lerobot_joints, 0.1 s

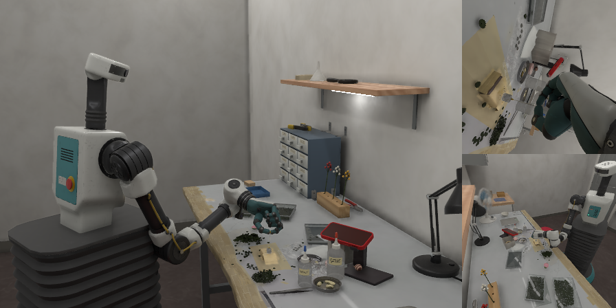R joints 25 0 93 -70 -97 -1, 424 -397 88, -57 -68 -47, 77 -64 0, 0, tips 18 38 106, 19 52 108, 7 44 70, -10 41 62, -21 40 55. Torso joints 234. Camera -672 -1320 656, 69 69 -20, 70 -71 -3
{"j1.pos": 25.3, "j2.pos": -0.3, "j3.pos": 93.0, "j4.pos": -69.6, "j5.pos": -97.0, "j6.pos": -1.5, "grip.pos": 0, "thumb_x.pos": 17.5, "thumb_y.pos": 37.9, "thumb_z.pos": 106.3, "index_x.pos": 19.1, "index_y.pos": 51.9, "index_z.pos": 108.1, "middle_x.pos": 6.5, "middle_y.pos": 43.6, "middle_z.pos": 69.6, "ring_x.pos": -9.8, "ring_y.pos": 40.9, "ring_z.pos": 61.7, "little_x.pos": -21.3, "little_y.pos": 39.8, "little_z.pos": 55.5, "t1.pos": 234.3}

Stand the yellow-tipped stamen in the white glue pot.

{"j1.pos": 24.6, "j2.pos": -0.4, "j3.pos": 92.0, "j4.pos": -69.4, "j5.pos": -96.4, "j6.pos": 0.1, "grip.pos": 0, "thumb_x.pos": 17.8, "thumb_y.pos": 39.5, "thumb_z.pos": 105.5, "index_x.pos": 19.5, "index_y.pos": 50.3, "index_z.pos": 106.5, "middle_x.pos": 6.4, "middle_y.pos": 43.6, "middle_z.pos": 69.5, "ring_x.pos": -9.9, "ring_y.pos": 41.1, "ring_z.pos": 61.6, "little_x.pos": -20.6, "little_y.pos": 40.1, "little_z.pos": 56.2, "t1.pos": 234.3}
